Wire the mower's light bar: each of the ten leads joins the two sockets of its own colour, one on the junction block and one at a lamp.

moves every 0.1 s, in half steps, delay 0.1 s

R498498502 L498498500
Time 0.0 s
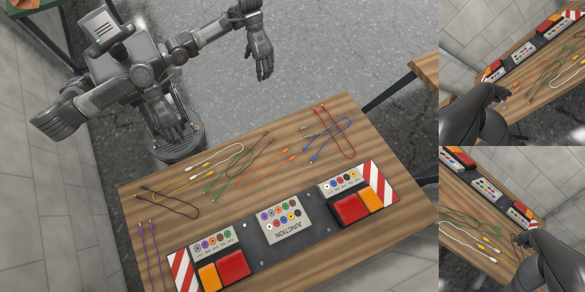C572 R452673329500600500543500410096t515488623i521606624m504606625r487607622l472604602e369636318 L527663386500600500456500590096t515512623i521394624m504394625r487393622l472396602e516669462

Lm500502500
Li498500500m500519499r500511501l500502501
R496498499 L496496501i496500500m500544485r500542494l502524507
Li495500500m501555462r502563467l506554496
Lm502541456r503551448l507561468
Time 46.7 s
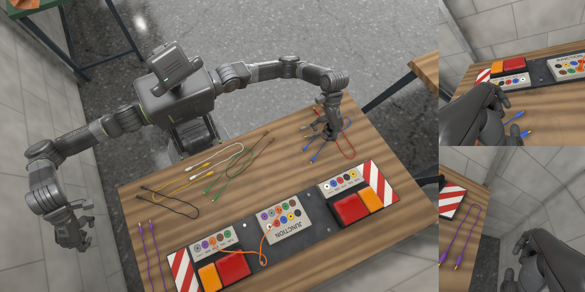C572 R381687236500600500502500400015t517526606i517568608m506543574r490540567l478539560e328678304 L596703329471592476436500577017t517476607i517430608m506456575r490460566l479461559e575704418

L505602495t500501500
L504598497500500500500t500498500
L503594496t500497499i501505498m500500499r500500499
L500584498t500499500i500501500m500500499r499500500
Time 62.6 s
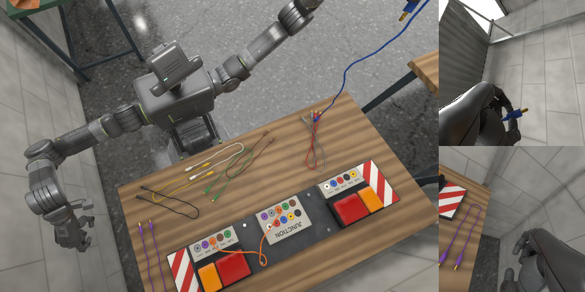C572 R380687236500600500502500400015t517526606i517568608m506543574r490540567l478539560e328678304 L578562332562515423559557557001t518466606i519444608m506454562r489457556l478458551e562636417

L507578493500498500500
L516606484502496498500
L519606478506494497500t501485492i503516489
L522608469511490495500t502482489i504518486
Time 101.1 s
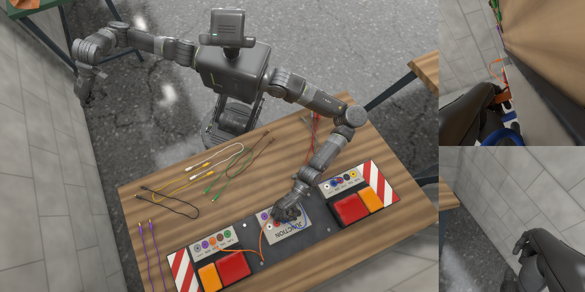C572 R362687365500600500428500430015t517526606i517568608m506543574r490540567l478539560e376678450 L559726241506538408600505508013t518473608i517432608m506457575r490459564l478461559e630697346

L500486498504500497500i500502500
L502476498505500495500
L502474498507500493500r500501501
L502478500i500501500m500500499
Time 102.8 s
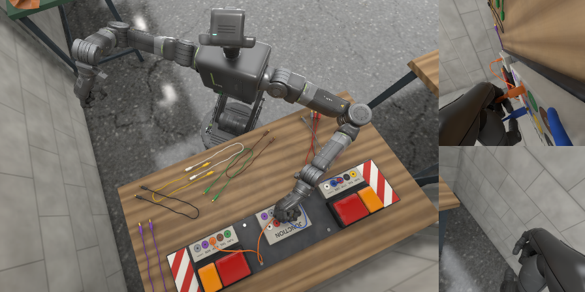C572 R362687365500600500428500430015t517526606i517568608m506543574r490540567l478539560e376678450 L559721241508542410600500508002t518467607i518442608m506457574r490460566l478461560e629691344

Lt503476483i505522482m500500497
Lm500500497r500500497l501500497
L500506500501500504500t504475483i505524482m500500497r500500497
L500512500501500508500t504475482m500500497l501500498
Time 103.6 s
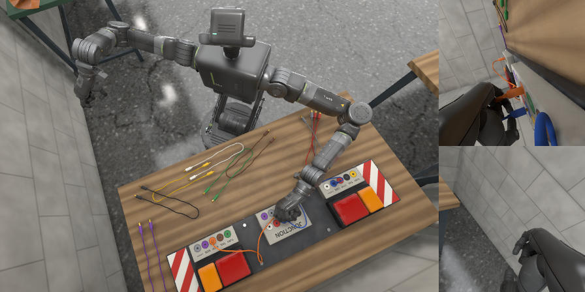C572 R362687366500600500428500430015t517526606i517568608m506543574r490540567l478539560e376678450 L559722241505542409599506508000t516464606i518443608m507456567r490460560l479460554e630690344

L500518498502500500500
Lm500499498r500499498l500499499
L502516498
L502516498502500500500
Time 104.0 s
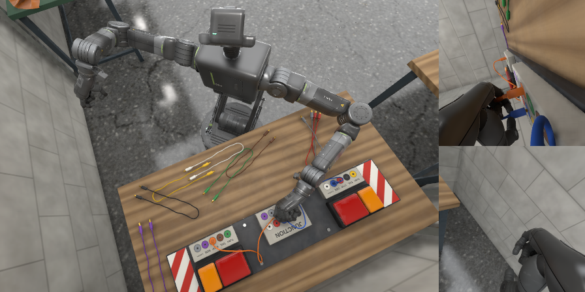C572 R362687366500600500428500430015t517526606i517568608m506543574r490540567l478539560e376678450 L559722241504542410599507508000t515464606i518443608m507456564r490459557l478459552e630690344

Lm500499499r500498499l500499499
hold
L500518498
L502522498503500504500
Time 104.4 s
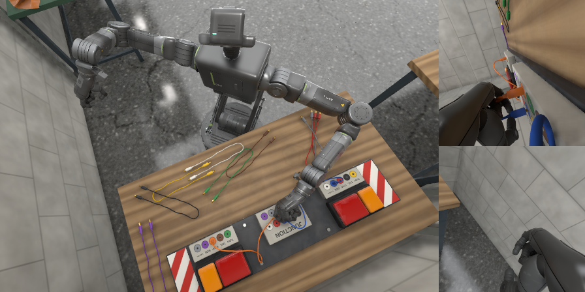C572 R362687366500600500428500430015t517526606i517568608m506543574r490540567l478539560e376678450 L559722241504542410599508508000t515464606i518443608m506455563r490457556l478458551e630690344

L502524500503500508500
L502528498503500510500
L502530498503500508500
Lt508473480i507527479r499500500
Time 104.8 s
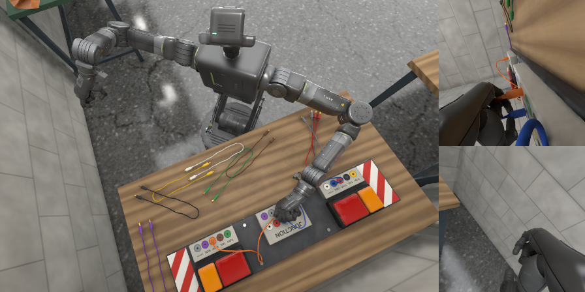C572 R362687366500600500428500430015t517526606i517568608m506543574r490540567l478539560e376678450 L559723241501543410599513507000t513463606i519444607m507455562r490457556l478458551e630690345

hold
hold
L502516500503498492500
L502512500502498484500
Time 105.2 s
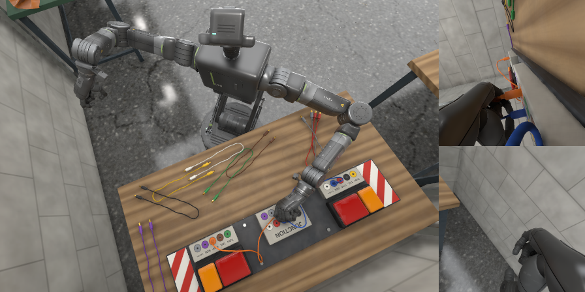C572 R362687366501600500428500430015t517526606i517568608m506543574r490540567l478539560e376678450 L559723241502543410599513508000t513462606i519444607m507455562r490457556l478458551e630690345

L502508500500500484500
L502506500500500488500
L502506500501500492500
hold
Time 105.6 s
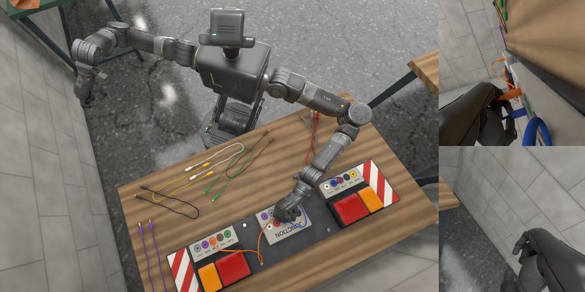C572 R362687365501600500428500430015t517526606i517568608m506543574r490540567l478539560e376678450 L559723241505543410600505508000t514462606i519444607m507455562r490457556l478458551e630690344

hold
hold
Lt507476483i505524483m500501501r500500501l500500501
Lt505488493i502511493m500501505r500501504
Lt503505499i499494500m500501508r500502508l501502504
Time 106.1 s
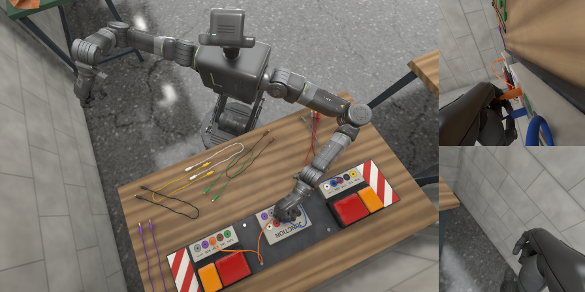C572 R362687365500600500428500430015t517526606i517568608m506543574r490540567l478539560e376678450 L559723241505543410600504508000t514462606i520444607m507456564r490458557l478458552e630691344

Lt502512502i498488501m500499508r500501506l501503507
Lt502513503i496487501m500500506l501502506
Lt503512503i497491501m500501504r500500502
Lt501503499i499498500r500500502l500500502
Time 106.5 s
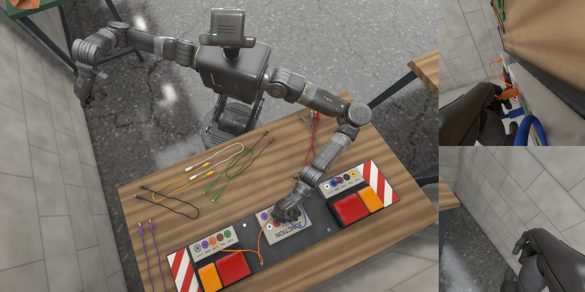C572 R362687365500600500428500430015t517526606i517568608m506543574r490540567l478539560e376678450 L559724241506543410600504508015t516474608i518432608m507456572r490459563l478461558e630691344

Lt500499498
L500492502
L499480504r500501501
L500466512l501500500
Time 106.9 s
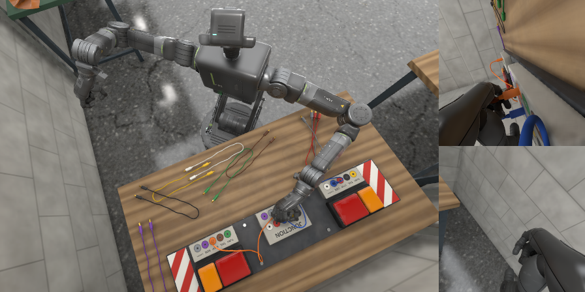C572 R362687365500600500428500430015t517526606i517568608m506543574r490540567l478539560e376678450 L559723241506543410600504508015t517475606i517432608m507457574r490459565l478461559e630689344

L499456524
L497456538
L495460552
L498462558
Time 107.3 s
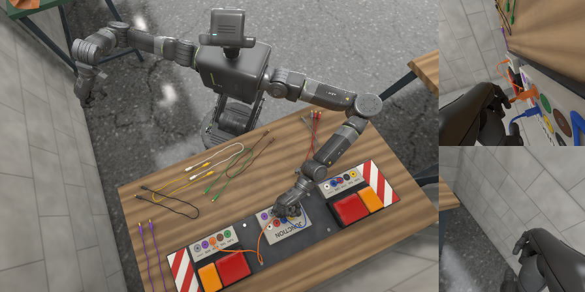C572 R362687365500600500428500430015t517526606i517568608m506543574r490540567l478539560e376678450 L559715247506543410600503508015t517475606i517432608m507457574r490460566l479461559e631677346

L501454540
L502444518
L500438502
L498438500
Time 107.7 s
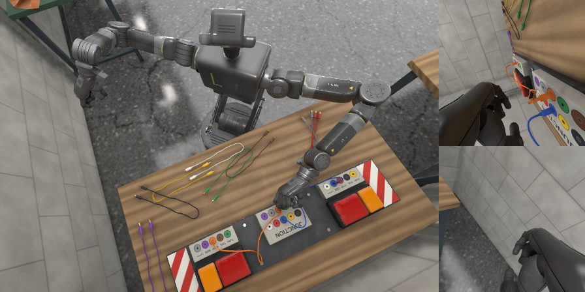C572 R362687365500600500428500430015t517526606i517568608m506543574r490540567l478539560e376678450 L559703254506543410600504508015t517475606i517432608m507457574r490460566l479461559e631662353

L498456498
L500482500
hold
hold
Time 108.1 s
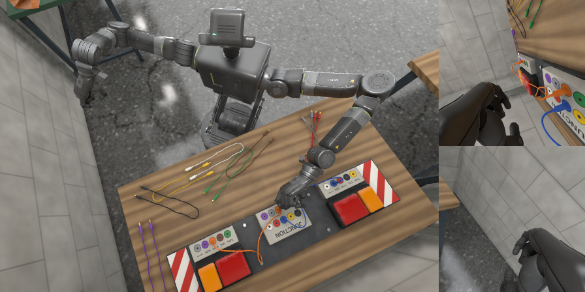C572 R362687365500600500428500430015t517526606i517568608m506543574r490540567l478539560e376678450 L558698254506543410600504508015t517475606i517432608m507457574r490460566l479461559e629656354

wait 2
L500498500
hold
L503500496501498504500
L507502493503494508500e502512498
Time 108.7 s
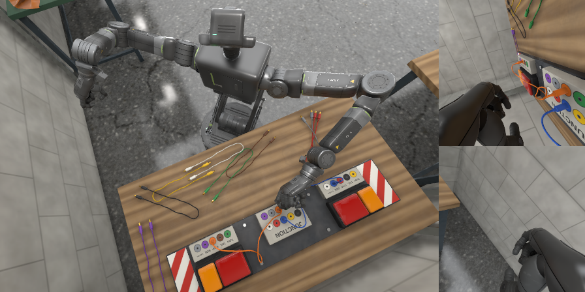C572 R362687365500600500428500430015t517526606i517568608m506543574r490540567l478539560e376678450 L558698254506543410600504508015t517475606i517432608m507457574r490460566l479461559e629656354

L510502487504492513500e506522497
L510504485504490519500e509530495
L509504481505490523500e509540491
L509510477508488527500
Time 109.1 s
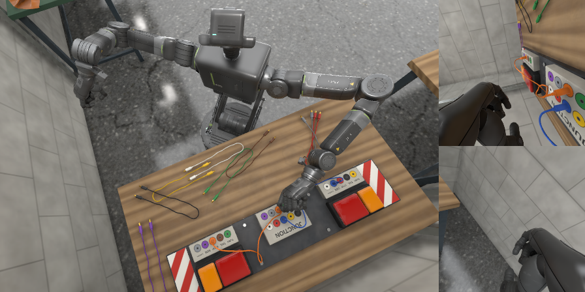C572 R362687365500600500428500430015t517526606i517568608m506543574r490540567l478539560e376678450 L560699251506546411598514514015t517475606i517432608m507457574r490460566l479461559e630660354

L508512473512486532500
L502516470514484534500
L494518467513486538500
L487520464515486540500
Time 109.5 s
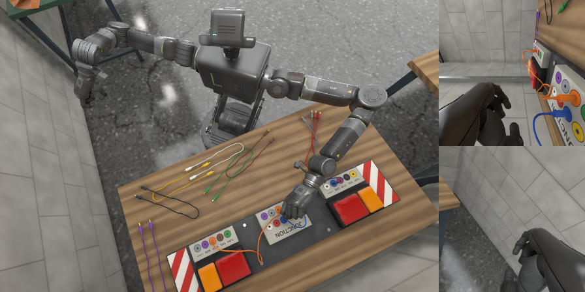C572 R362687365500600500428500430015t517526606i517568608m506543574r490540567l478539560e376678450 L561703245502556417589537527015t517475606i517432608m507457574r490460566l479461559e632675349

L475522462518486545500
L459524460520488547500
L441524458522490549500e465580445
L425520458524494548500e456570440
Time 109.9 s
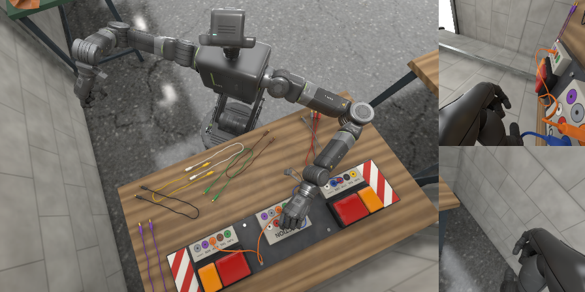C572 R362687365500600500428500430015t517526606i517568608m506543574r490540567l478539560e376678450 L553709237488566425569559541015t517475606i517432608m507457574r490460566l479461559e627691340

L404512461524496548500e442564432
L388510465526498548500e431560428
L369496469524502546500e419548427
L354484477524504544500e407536423
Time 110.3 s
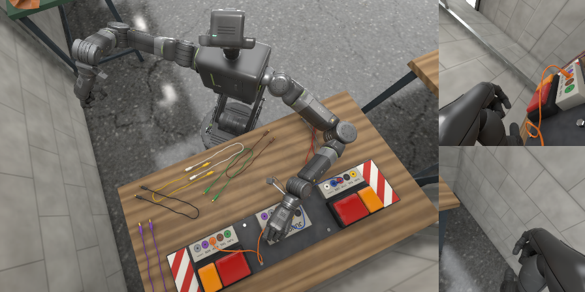C572 R362687365500600500428500430015t517526606i517568608m506543574r490540567l478539560e376678450 L529711229466570438546570554015t517475606i517432608m507457574r490460566l479461559e614703325

L336472488525506542500e395524424
L325462499525508538500e387510426
L317448510524510533500e378492431
L316444522523510527500e373478439
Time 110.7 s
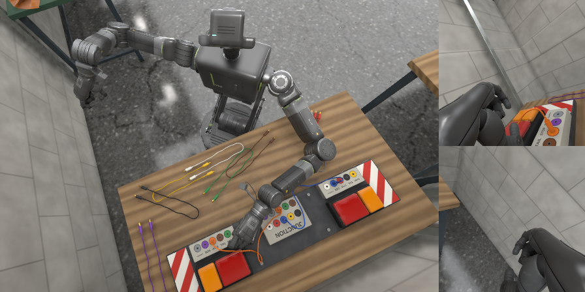C572 R362687365500600500428500430015t517526606i517568608m506543574r490540567l478539560e376678450 L497705228446568451532570564015t517475606i517432608m507457574r490460566l479461559e597706313

L320442531522510519500e370466448
L328448538520508513500e368458458
L337456543518506504500e368450472
L351470545517502496500e371448485
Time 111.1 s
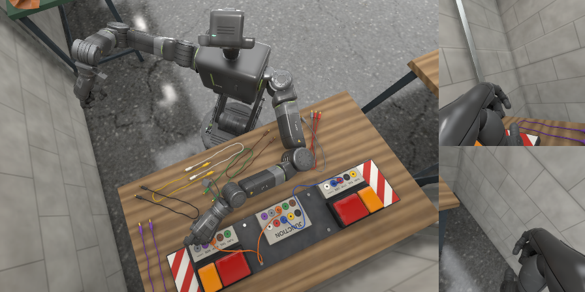C572 R362687365501600500428500430015t517526606i517568608m506543574r490540567l478539560e376678450 L459695234434567466528563572015t517475606i517432608m507457574r490460566l479461559e570699302

L367480547515500490500e375446498
L379492548514498484500e378448508
L395496549513496480500e385446519
L408504552513494478500e392450526
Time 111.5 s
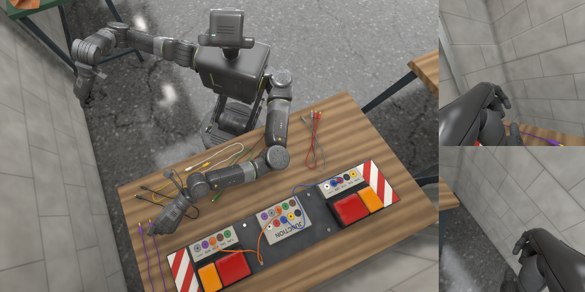C572 R362687365501600500428500430015t517526606i517568608m506543574r490540567l478539560e376678450 L429692245442578475533551580015t517475606i517432608m507457574r490460566l479461559e538685301

L420502554515494480500e399454533
L430506557517494480500e404458540
L440506559520494483500e413462545
L450508560524494485500e421468548
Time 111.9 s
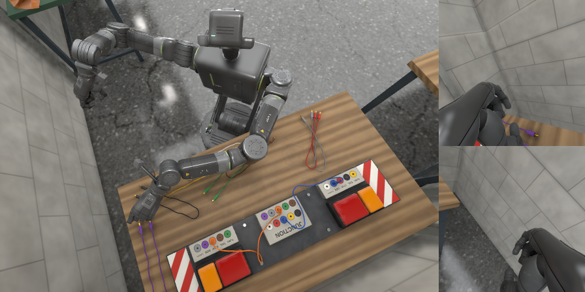C572 R362687365501600500428500430015t517526606i517568608m506543574r490540567l478539560e376678450 L415694255454587481536537585015t517475606i517432608m507457574r490460566l479461559e523678307

L458510559526494489500e429474547
L466510556525494491500e440480544
L473510553525496493500e450484542
L477508549523498495500e457488537
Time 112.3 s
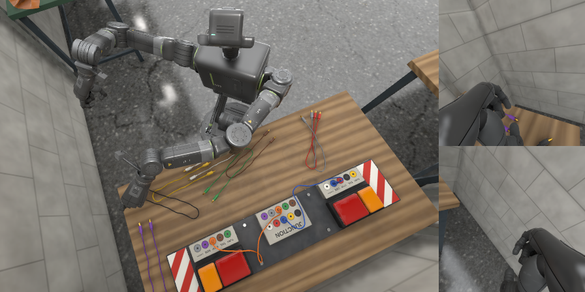C572 R362687365501600500428500430015t517526606i517568608m506543574r490540567l478539560e376678450 L406697267461592496534518592015t517475606i517432608m507457574r490460566l479461559e509672315

L480504546520498499500e464490531
L485504540518498498500e470494530
L490502531514500498500e474494527
L495500524510500499500
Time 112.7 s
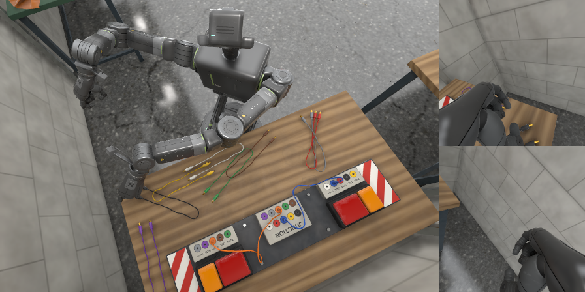C572 R362687365501600500428500430015t517526606i517568608m506543574r490540567l478539560e376678450 L401699277463592510534503594015t517475606i517432608m507457574r490460566l479461559e501670323

L498500516506500499500
L501498508504500501500
hold
hold
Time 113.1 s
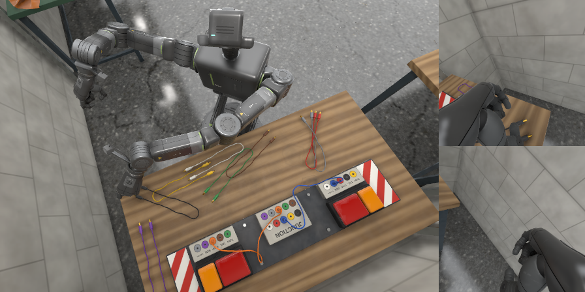C572 R362687365501600500428500430015t517526606i517568608m506543574r490540567l478539560e376678450 L400699279463592513534500594015t517475606i517432608m507457574r490460566l479461559e500670324

hold
hold
L506498503
L508498503
hold
